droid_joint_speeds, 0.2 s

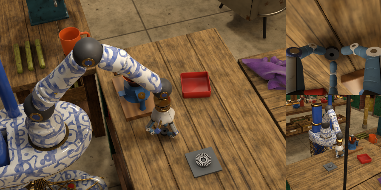R joints 20 33 10 108 -9 39 -124, 501 -91 810, 1 0 -100, -50 87 -1, 39, tips 0 -28 132, 24 14 132, -24 13 132. Torso joints 465. Base. Camera 179 -1192 2295, 15 66 -74, 96 -27 -5

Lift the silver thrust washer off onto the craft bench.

[-0.16, -0.37, 0.00, 0.08, 0.13, 0.26, 0.41, 0.73, 0.000, 0.000, 0.000, 0.000, 0.000, 0.000, 0.000, 0.000, 0.000, 0.000, 0.000, 0.000, 0.00]
